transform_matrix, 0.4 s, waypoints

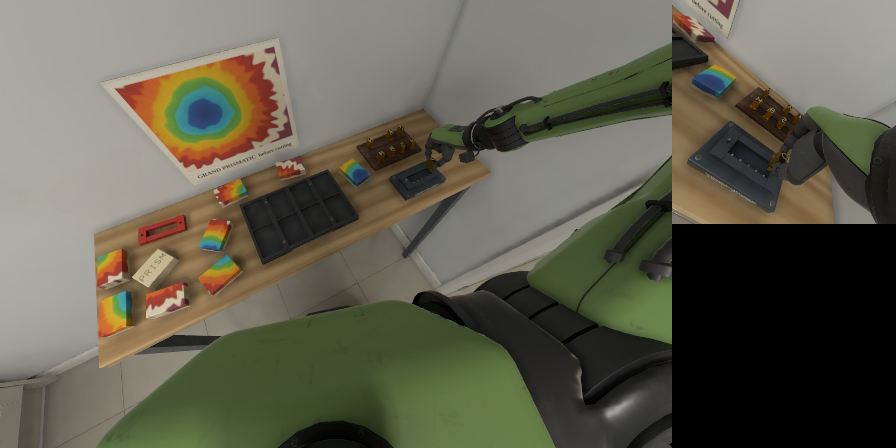R 511 -375 79, 6 -6 -100, 95 31 4, 7, tips 16 32 124, 16 62 126, 6 45 63, -10 43 56. Base. Head -11 63. Camera 112 -13 569, 45 -9 -89, -19 -98 0
matrix: -0.305 0.950 0.063 0.511 0.949 0.308 -0.059 -0.375 -0.076 0.042 -0.996 0.079; gripper: 0.007; thumb: 0.016 0.032 0.124; index: 0.016 0.062 0.126; middle: 0.006 0.045 0.063; ring: -0.010 0.043 0.056
base: 0.000 0.000 0.000
head: -0.190 1.095

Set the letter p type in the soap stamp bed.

matrix: -0.279 0.958 0.070 0.511 0.957 0.283 -0.063 -0.375 -0.080 0.049 -0.996 0.077; gripper: 0.000; thumb: 0.017 0.042 0.121; index: 0.017 0.052 0.123; middle: 0.006 0.044 0.064
base: 0.000 0.000 -0.001
